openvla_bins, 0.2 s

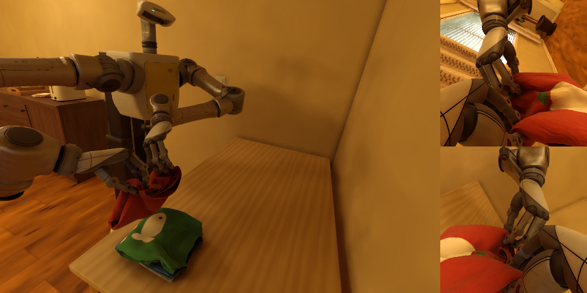R -209 104 510, 52 78 35, 49 -61 62, 3, tips 18 44 133, 25 62 135, 6 64 135, -11 59 132. L -166 68 606, 35 94 2, 17 -9 98, 2, tips 18 -46 132, 26 -63 135, 6 -65 136, -11 -59 132. Base. Camera 1313, 8 -92 -39

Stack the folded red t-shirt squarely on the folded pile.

128 129 128 128 130 129 0 128 128 128 128 128 128 128 128 128 128 128 128 128 129 129 128 128 128 0 128 128 128 128 128 128 128 128 128 128 128 128 128 128 128
